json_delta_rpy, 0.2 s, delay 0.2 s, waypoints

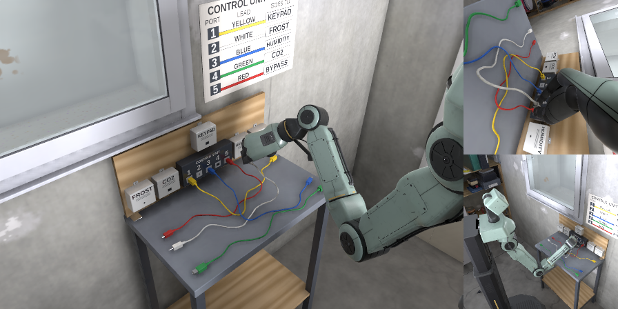R 662 148 118, 64 6 -76, -9 100 0, 0, tips 20 45 148, 22 71 151, 8 54 75, -13 52 67. Base. Camera -260 513 834, 78 -25 -58, -32 -95 -1

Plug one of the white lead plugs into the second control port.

{"arm": {"position": {"x": -7.2, "y": 89.2, "z": 5.5}, "rotation": {"roll": 0.4, "pitch": 0.4, "yaw": 17.6}, "grip": 0.01, "thumb": {"thumb_x": 2.1, "thumb_y": 15.7, "thumb_z": -5.6}, "index": {"index_x": 1.4, "index_y": -16.6, "index_z": -6.1}, "middle": {"middle_x": 0.0, "middle_y": -0.8, "middle_z": 0.6}, "ring": {"ring_x": 0.0, "ring_y": 0.0, "ring_z": -0.1}}, "base": {"forward": 0.0, "left": 0.0, "turn_left": 0.1}}
